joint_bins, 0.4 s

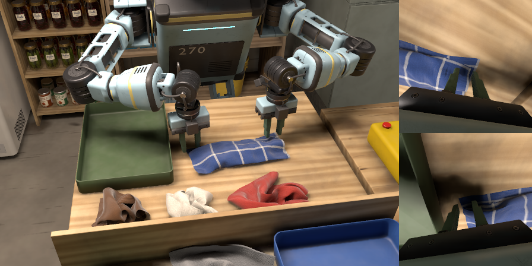R joints 108 30 -79 104 81 -96 64, 490 -106 26, 0 3 -100, -15 99 3, 30. L joints 107 37 -77 110 83 -99 81, 473 149 37, -1 -1 -100, -17 98 0, 30. Torso joints 368. Base. Camera 1441 -201 832, -78 10 -62, 14 99 -1

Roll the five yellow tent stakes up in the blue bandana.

126 131 127 132 127 129 129 71 119 143 131 148 126 136 139 69 128 128 128 128
